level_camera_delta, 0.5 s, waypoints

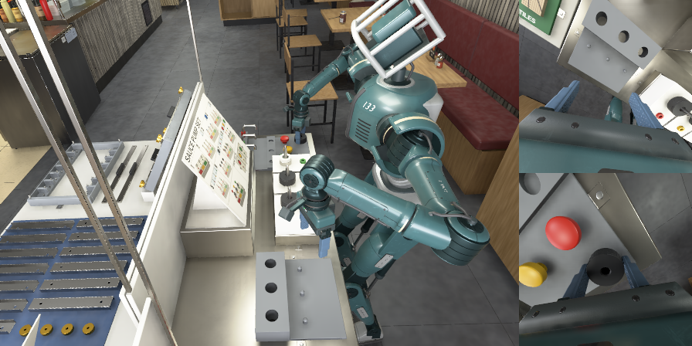R 147 886 1410, 0 100 0, 43 0 90, 58. L 98 662 581, 0 100 -1, -34 1 94, 90. Base. Camera 913, -4 61 79, 100 6 0

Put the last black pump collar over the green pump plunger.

R499466495500500500490 L500500500500500500500
